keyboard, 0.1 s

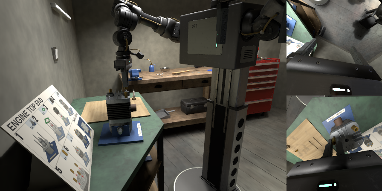R -91 184 786, 0 100 0, -18 0 -98, 12. L 210 -2 356, 0 100 0, 51 0 -86, 110. Base. Camera 425, -1 30 95, 100 4 0

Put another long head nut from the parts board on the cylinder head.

R> d1 f2 x12
